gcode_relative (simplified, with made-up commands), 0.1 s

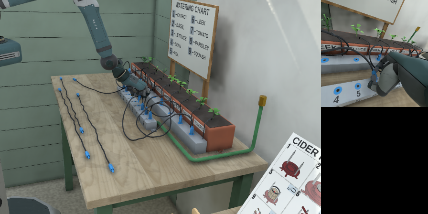R 488 -437 891, 38 9 -92, 25 -97 1, 2, tips 17 34 106, 18 58 107, 7 45 62. Base. Camera -662 -1162 1427, 81 43 -39, 49 -87 6

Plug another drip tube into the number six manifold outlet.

G91 G1 X0.1 Y0.1 Z-0.7 A0.0 B0.0 C0.0 S0.0
M100 (thumb) 0.0 -1.5 1.0
M100 (index) 0.0 1.5 1.0
